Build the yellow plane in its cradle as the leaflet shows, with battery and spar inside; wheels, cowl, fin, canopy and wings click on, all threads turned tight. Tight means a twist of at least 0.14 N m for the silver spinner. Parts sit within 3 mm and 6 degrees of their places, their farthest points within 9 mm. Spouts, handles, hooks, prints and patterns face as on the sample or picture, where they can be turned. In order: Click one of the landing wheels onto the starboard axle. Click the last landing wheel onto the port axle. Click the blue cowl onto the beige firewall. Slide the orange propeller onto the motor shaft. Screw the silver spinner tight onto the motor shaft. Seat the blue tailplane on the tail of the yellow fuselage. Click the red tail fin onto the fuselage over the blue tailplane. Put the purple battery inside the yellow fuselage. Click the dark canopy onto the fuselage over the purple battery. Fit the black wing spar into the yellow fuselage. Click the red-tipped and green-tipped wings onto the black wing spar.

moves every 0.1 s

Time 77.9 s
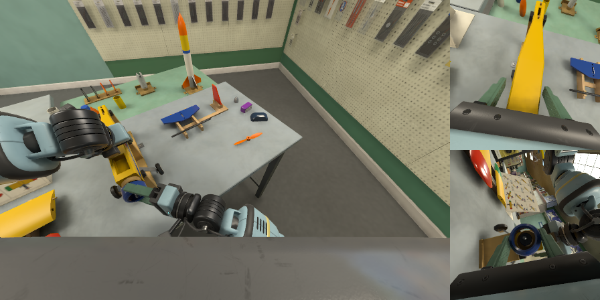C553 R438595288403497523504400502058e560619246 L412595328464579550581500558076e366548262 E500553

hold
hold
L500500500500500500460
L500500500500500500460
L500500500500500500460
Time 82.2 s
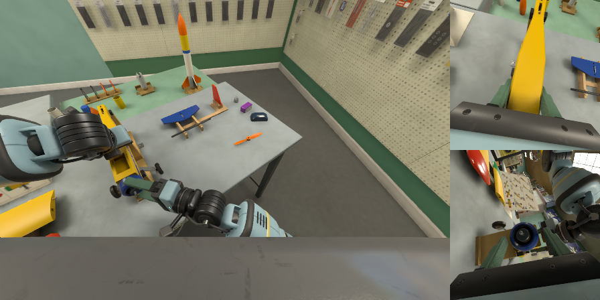C553 R439594290403496523504400502074e560618249 L412596328464579550581501558051e366549262 E500553

R524497496499500500500
R527491499497502499500
R528484502494504499466
R527483506490506498500
R526486509487508497500
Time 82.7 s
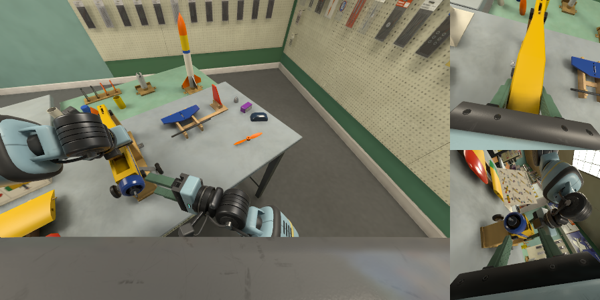C553 R454587291405502530502401514048e567621241 L412596328464579550581501558051e366549262 E500553

R524490510485509498500
R520493510485510498500
R518495510485510497500 L500499500500500500500
R517495510484510497500
R517496510484510497500
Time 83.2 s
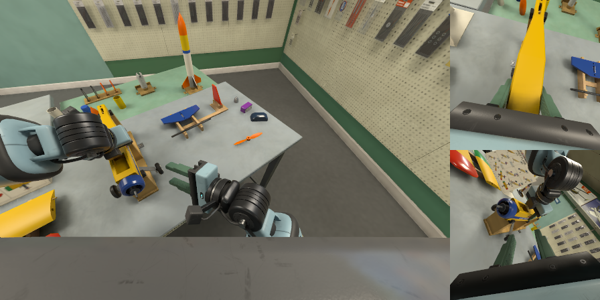C553 R465583297412518544502409542040e558622231 L412596328464579550581500558051e366549262 E500553

R516497510485510497500
R516497510485509497500
R516496509485509498500e490497513
R515495509486509498500e520495541 Le500496501
R515496510488509498500e531492550
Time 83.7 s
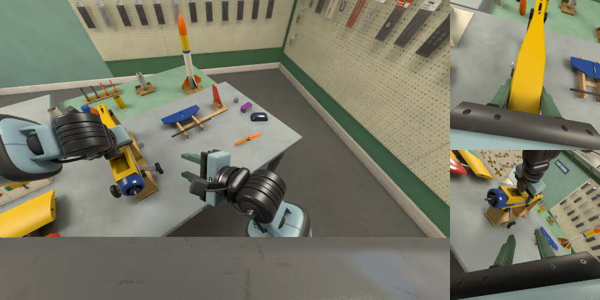C553 R474581303422536551507424564040e555621239 L412596328464579550581500558051e366548262 E500553

R516497511487509498500e515491535
R516497510486510499500e500492523 L500500499
R516496510486510500500e493493517
R518497511485511500500e490493516
R518497512485511500500e497490522
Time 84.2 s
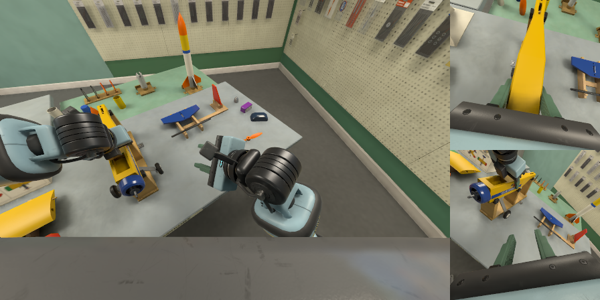C553 R483580308432551553520444580040e556617252 L412596328464579550581500558051e366548262 E500553

R517497512486512500500e507488527
R518497513487513500500e513486529
R519496513488513501500e515485528
R519497513488513501500e513485525
R519497514489514501500e510486521
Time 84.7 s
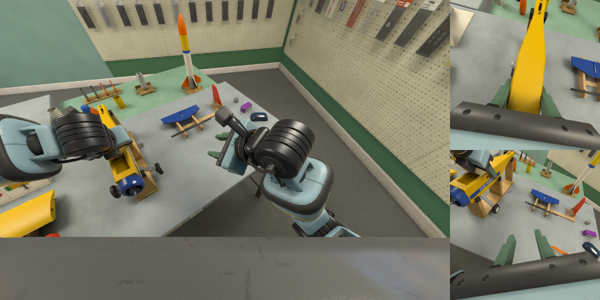C553 R492579315443563554539463584040e562609267 L412596328464579550581501558051e366548262 E500553

R517497513490513501500e509487518
R514497511492512501500e510487516
R511498509494510501500e510489513
R509498507496508501500e508492510
R506499504497505500500e504495506
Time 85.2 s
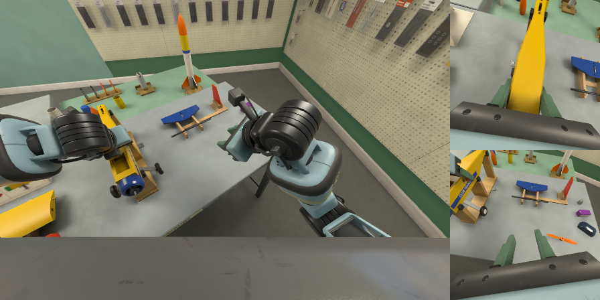C553 R500578321454570555557476578040e567603275 L412596328464579550581501558051e366548262 E500553

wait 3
R500500500
hold
L500499499
hold
hold
R503500502499503501500e503498503
R506499505497506501500e506494506
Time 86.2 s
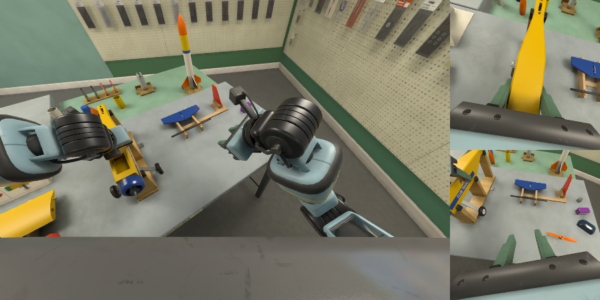C553 R501578322455570555560477577040e568602276 L412596328464579550581500558051e366548262 E500553

R510498508496508501500e508490509
R512498510495511501500e511488511
R515499513495514501500e515484514
R517498515495516501500e517481515
R518499515495517501500e517480515
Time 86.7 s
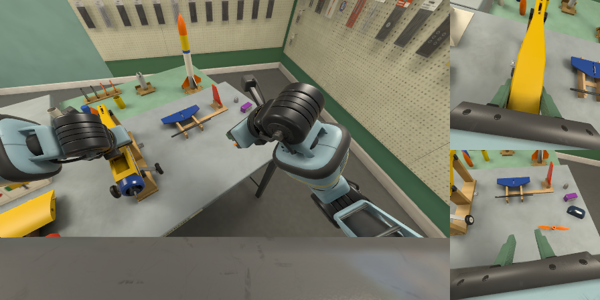C553 R508577328467575557576485563040e575595283 L412596328464579550581500558051e366548262 E500553

R517499516495518501500e516479514
R517499516496518501500e515478513
R516499516497518501500e515478512
R516501516498518501500e514478511
R515501517499518501500e512478510
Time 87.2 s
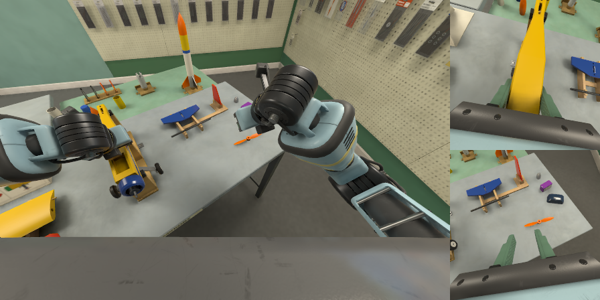C553 R516577336484579560592490537040e584583290 L412596328464579550581500558051e366548262 E500553

R514502517499518501500e510478509
R513503516500518501500e508479508
R512505515501519501500e506479508
R510506515501518501500e503480508
R509507516501518501500e501480508
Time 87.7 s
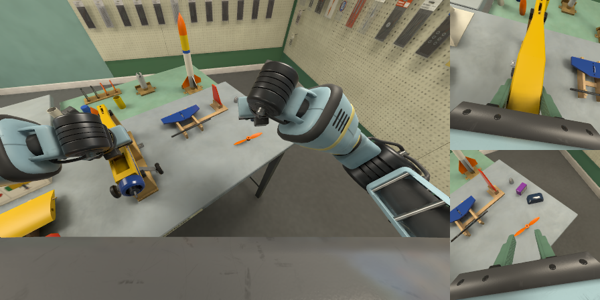C553 R524580346507579561600492499040e588571294 L412596328464579550581500558051e366548262 E500553

R508509515501518501500e498481508
R506511514501518501500e495483508
R503512513501518501500e491483508
R502512511502518500500e488484508
R500513510502518501500e486485508
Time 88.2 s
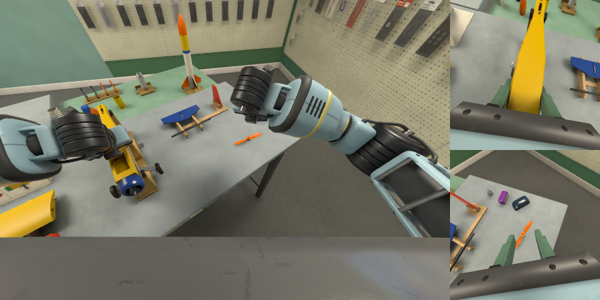C553 R528586354527577557593494464040e584562299 L412596328464579550581500558051e366548262 E500553

R500516509501518501500e484486507
R499515508501518501500e482487507
R498515507501518501500e480488506
R497517506501518501500e478489505
R496517506502518501500e477489504
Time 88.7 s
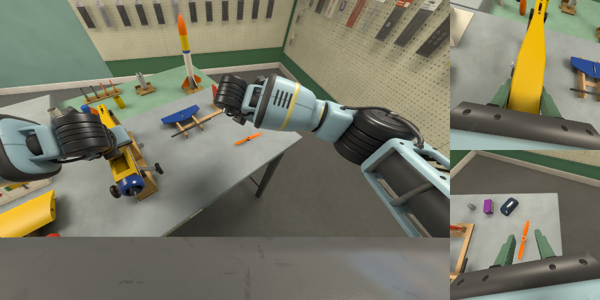C553 R527595359544577546575497434040e574555302 L412596328464579550581500558051e366548262 E500553

R497521505501518501500e475493503
R497524505501518501500e473496502
R496528506501517501500e471499500
R498532506501514501500e474509498
R500534506501510501500e478516495
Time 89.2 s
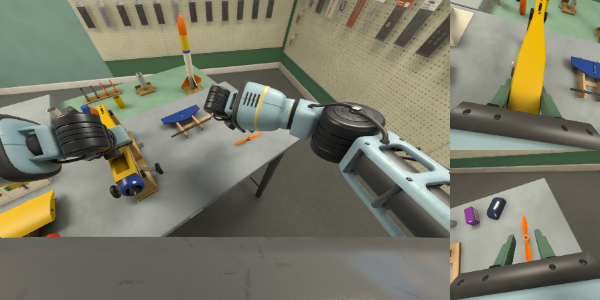C553 R526609363556576532550499413040e559554303 L413596328464579550581500558051e366548262 E500553

R502529504500505500500
R503520503500501500500
R502511501
hold
hold
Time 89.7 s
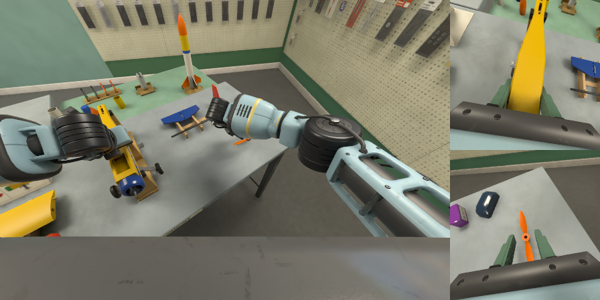C553 R527619364557577529546500411040e554559301 L412596328464579550581500558051e366548262 E500553

hold
hold
R502504502
R503510504500499500500
R504514503
R504515502500499500500
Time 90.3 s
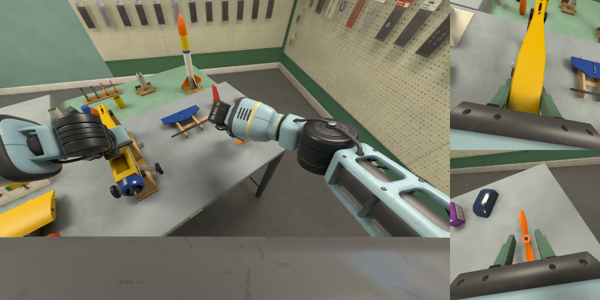C553 R528623366557577530547500412040e554561301 L412596328464579550581500558051e366548262 E500553

R504513502
R502510502
R501506501
hold
hold
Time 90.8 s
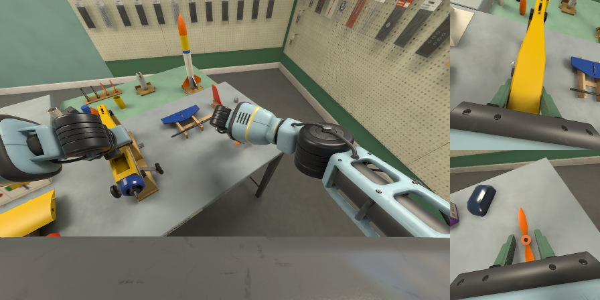C553 R529627366557577530547500412040e553563300 L412596328464579550581500558051e366548262 E500553

R501500500500500500460
hold
hold
hold
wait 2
R499492499
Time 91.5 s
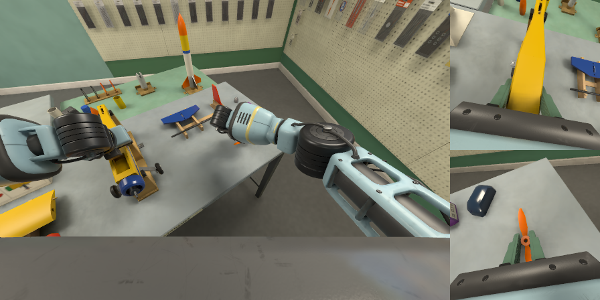C553 R529627366557577530547500412018e553563300 L412596328464579550581500558051e366548262 E500553

R499483498500501501500
R496473495499503503500
R493467490497506505500
R490468485495509507500
R487473481493512510500
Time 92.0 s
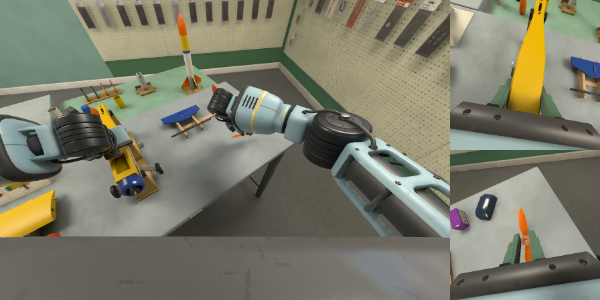C553 R527615363554581524541500409018e557556302 L412596328464579550581500558051e366548262 E500553

R486479479492513511500
R487484480493514511500e503487503
R486487480493514511500e504483503
R485487480493513512500e505483503
R484488480492513512500e507485501
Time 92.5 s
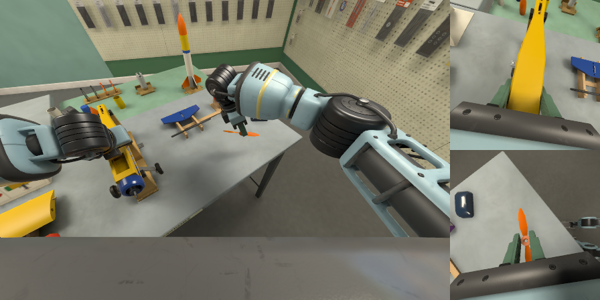C553 R519603351537593499516492402018e559548303 L412596328464579550581500558051e366548262 E500553

R485490479492513512500e508487502
R484491479493513511500e510487501
R483490479493514512500e511492501
R483491478492514512500
R484492479492513512500
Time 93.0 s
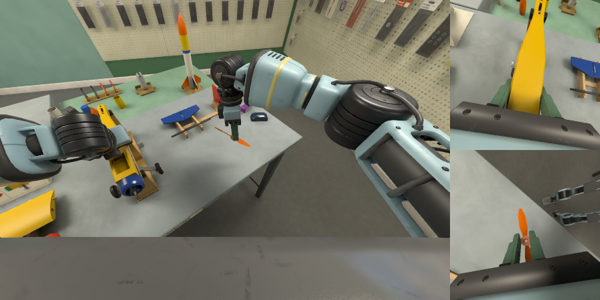C553 R511599340515597480495481402018e565544304 L412596328464579550581500558051e366548262 E500553

R484493479493513511500
R483493479493513511500
R482494479493513512500
R482495479493513512500e517507498
R483494480493512511500e518483499
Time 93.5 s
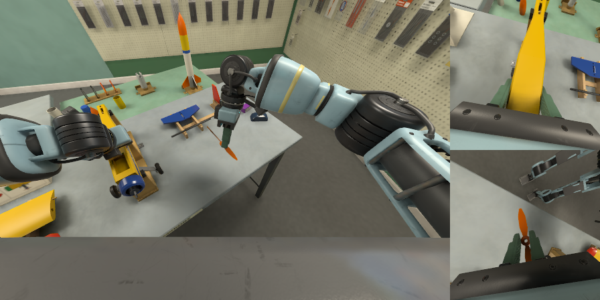C553 R501595328487593467477465409018e574548303 L412596328464579550581500558051e366548262 E500553

R483494481494511510500e515460500
R483494482494511511500e513454498
R484496481493512511500e511462496
R483496480493513512500e510469495
R483496480493514512500e511479495
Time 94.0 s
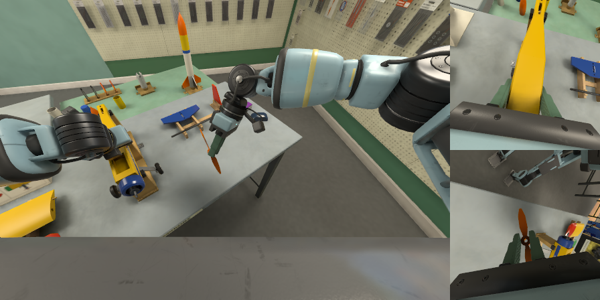C553 R491593316457582462465446423018e581528302 L412596328464579550581500558051e366548262 E500553

R483496481493514511500e509486496
R483497481493513511500e510491496
R483497481493513512500e511499497
R483497481493513512500e510504498
R484498481493513512500e508507499
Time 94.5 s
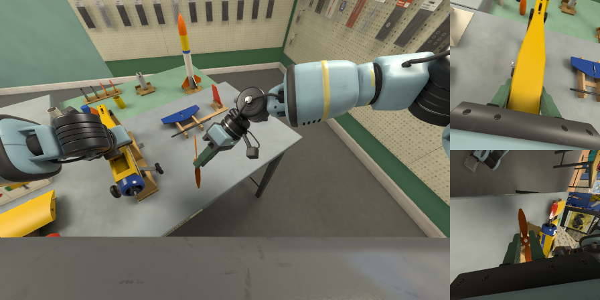C553 R482591305432565466461428442018e586525300 L412596328464579550581500558051e366548262 E500553

R483498481493513512500e508507499
R483498481493513512500e506512500
R484498482493513512500e507518500
R484500482492513512500e509528500
R484500482493513512500e508537500
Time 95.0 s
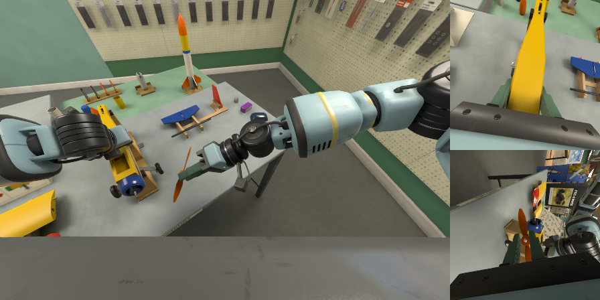C553 R472591295412543479466413463018e590534300 L412596328464579550581500558051e366548262 E500553

R485501483493514512500
R485501483493514511500
R486501484493513511500
R486503484493514512500
R486503484493514512500e498578471
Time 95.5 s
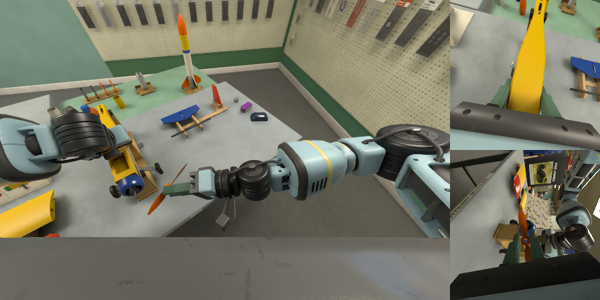C553 R464591285402522499479404482018e593565295 L412595328464579550581500558051e366548262 E500553

R485503484493514512500
R482505483493513511500
R478508482493513511500
R473509487494511509500
R471508496496508506500e467535470
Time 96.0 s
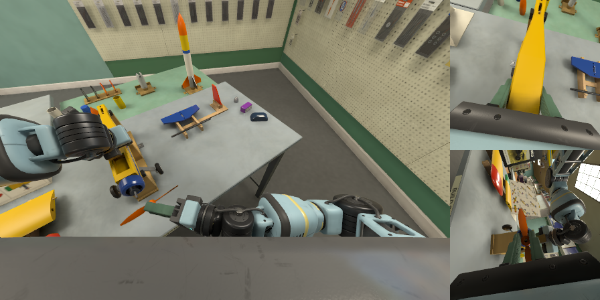C553 R452594277402502521497400498018e582603272 L412596328464579550581500558051e366548262 E500553

R474506505498504503500e473516488
R481503510e482504500
R490501509e491499504
Re497498503
R500500500
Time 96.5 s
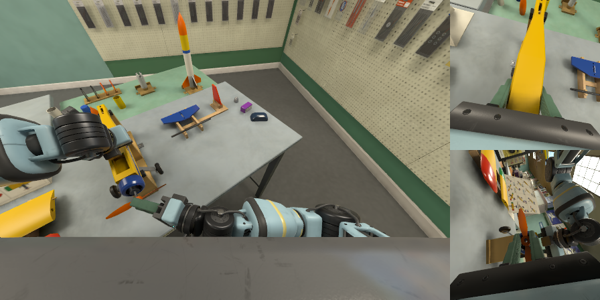C553 R443595280403500524500400500018e574606270 L412596328464579550581500558051e366548262 E500553

hold
hold
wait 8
R497501502499500501500
R495503504
R494502507
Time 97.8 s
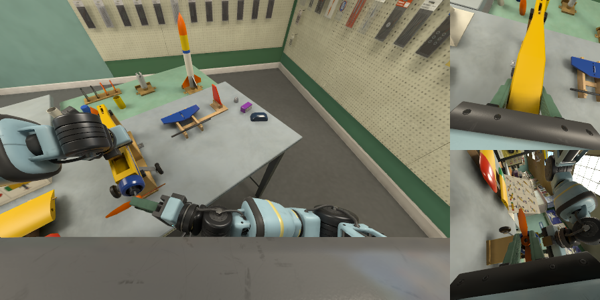C553 R442596281403500524501400501018e573607269 L412596328464579550581500558051e366548262 E500553

R494500508
R493500508
R494500507
R497500505
R499500502
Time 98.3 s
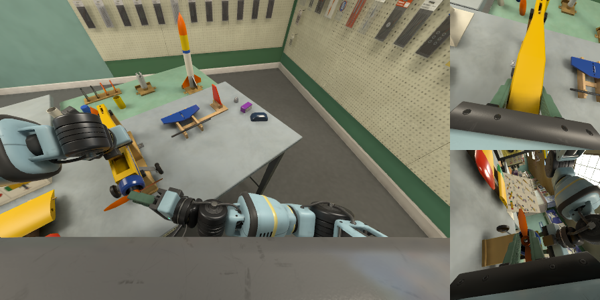C553 R440596285403500524501400501018e570606271 L412596328464579550581500558051e366548262 E500553

hold
hold
R499500500
hold
hold
R499500500500500500516 L500500499500500500520
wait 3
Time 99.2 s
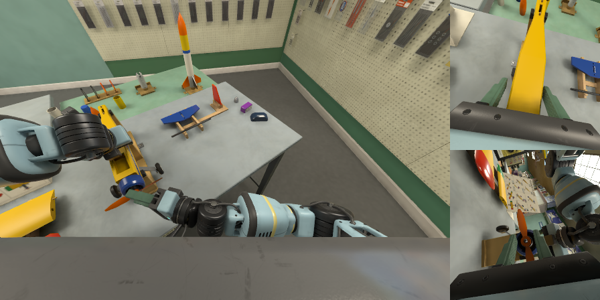C553 R439596285403499524501400500034e570606271 L412596328464579550581500558071e366548262 E500553

hold
hold
R504500499 L501496499
R511500497e511499500 L502489497
R518497497e518497501 L504481495
R523493499501500500500e523494503 L506472493
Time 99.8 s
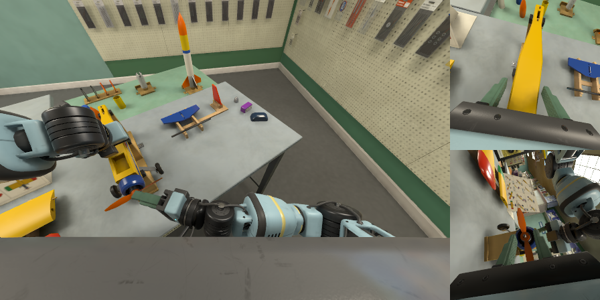C553 R445595284403499524501400500034e574605271 L414589326464579550581500558071e366547262 E500553

R528488502505500500500e528489506 L505469494498500499500
R534485505511499499500e534483509 L502471500496499497500
R534486507515499497500 L498477508493499495472
R529489508517499497500 L495483516489499492500
R524491507518499497500 L492488522487499490500
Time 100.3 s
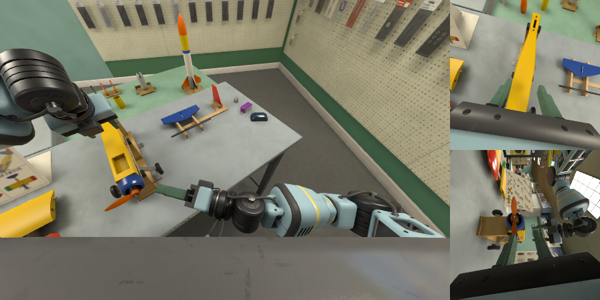C553 R461589286403498523498402480034e591597275 L413577329470586541580500560053e367541264 E500553

R521493506519499497500 L489491526487499489500
R519494505518499497500 L488493527486499489500
R518494506518499497500 L488495527486499489500
R518494506518499497500 L488496528487499489500
R518494505518499497500 L487498528487499489500
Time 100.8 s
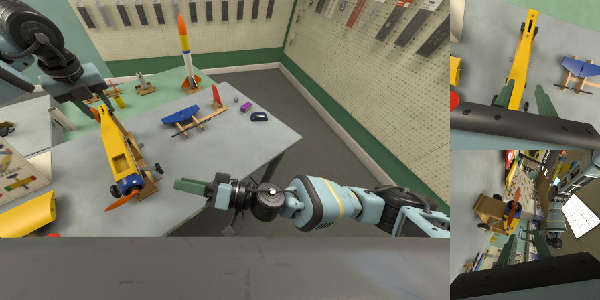C553 R472585290402496520493416447034e603590275 L407573344489598515579500561043e373539273 E500553

R518495505518499497500 L487499527488499491500
R518495506519499497500 L488499526491499493500
R518495506519499497500 L489499523495499496500
R518495506518499497500 L491500519498499499500
R518495505518499497500 L493500512
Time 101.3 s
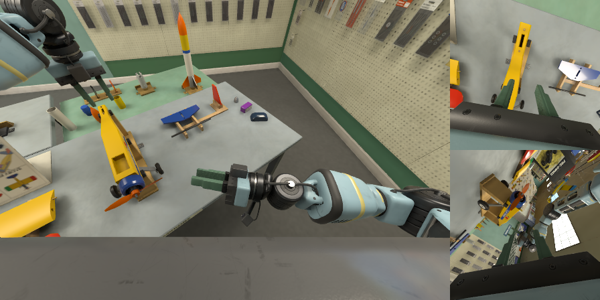C553 R483582293401495516490443419034e613584272 L401573357500600499578500562043e384537284 E500553

R518496505518499497500
R518496506518499497500 L499500501
R518496506518499497500 L500500500500500500500
R519496506518499496500e512500486
R518496506517499496500e511502485
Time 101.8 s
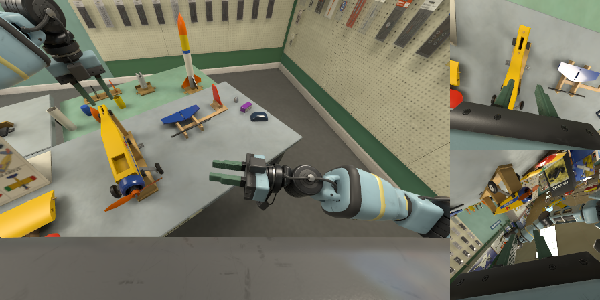C553 R493580296401497512489475404034e620583265 L400573358500600500578500562043e385537285 E500553

R518496506517498497500e509501486
R519496506518498496500e509500487
R519496506518498496500e509499489
R519496506518497495500e508497491
R519496506517497495500e508495492
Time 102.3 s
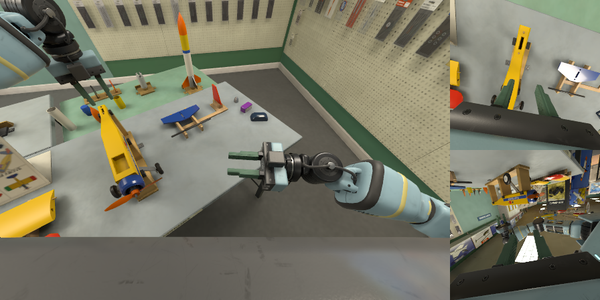C553 R502577299400500507493506400034e625582259 L400573358500600500578500562043e385537285 E500553

R519497506517497494500
R517497506515497494500
R515497506513497495500
R512498504510498496500
R510498503508498497500
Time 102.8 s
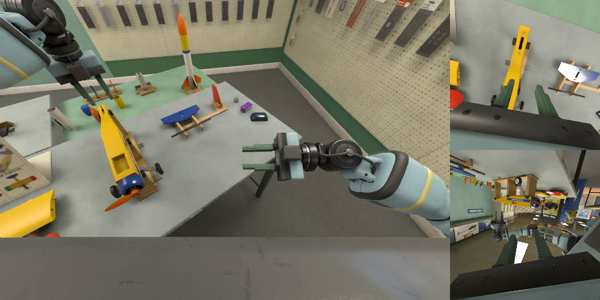C553 R511576303400509504499533406034e629578256 L400573358500600500578500562043e385537285 E500553

R507499502506499498500
hold
hold
hold
R503500501503499498500
R507499502506498497500
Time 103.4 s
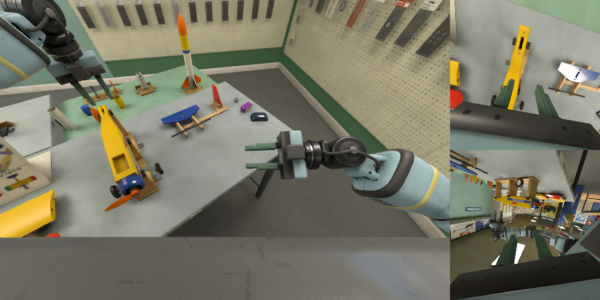C553 R514576303401511503502540408034e630577256 L400573358500600500578500562043e385537285 E500553

R511498504508498496500
R513498505510498495500
R515498506512498493500
R518498506514497492500
R520497507515497491500
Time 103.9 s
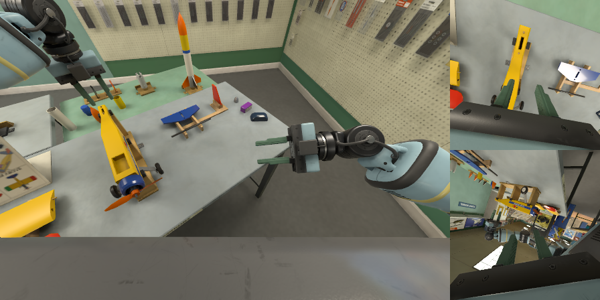C553 R521575306402522502511557419034e633572255 L400573358500600500578500562043e385537285 E500553

R520497507515497490500
R520498508514497489500
R521498508514498489500
R520498508514498489500
R520498508514498489500
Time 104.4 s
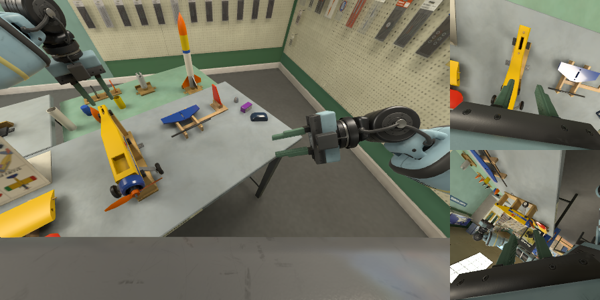C553 R533574310409540506528574439034e637564253 L400573358500600500578500562043e385537285 E500553

R521498508514498488500
R521498508513498487500
R520498508512498487500
R520498509512499487500
R521498509512499487500
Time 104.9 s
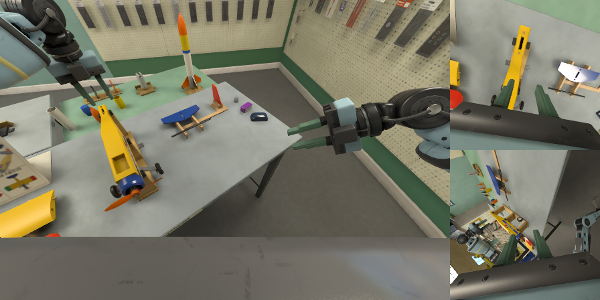C553 R544573315420558515549577459034e640557251 L400573358500600500578500562043e385537285 E500553

R521498509512499487500
R521498509512499486500
R521497508511500486500
R521498508510500485500
R521498509510500485500
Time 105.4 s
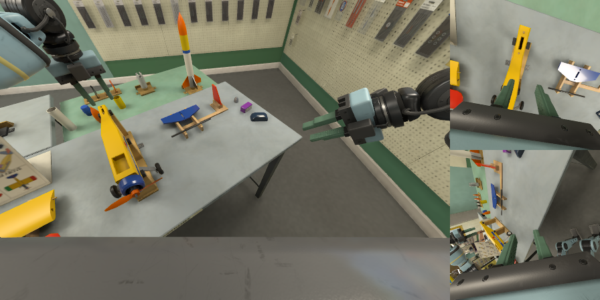C553 R556571320438573529569569477034e641552250 L400573358500600500578500562043e385537285 E500553

R520497509510499485500
R520497508510499485500
R521497509510500485500
R521497509510500485500
R521496508510500485500
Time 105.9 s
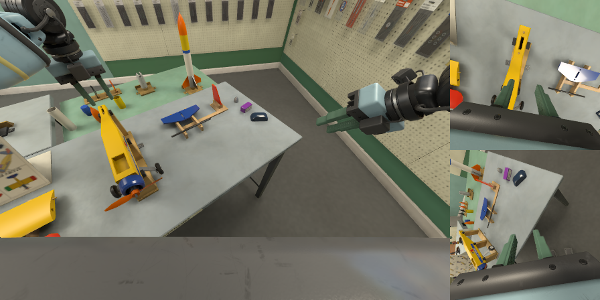C553 R567570325459580543586549489034e642549249 L400573358500600500578500562043e385537285 E500553

R521496508510500485500
R521496509510500485500
R521496509510500485500
R522495509510500485500
R525495510509500484500
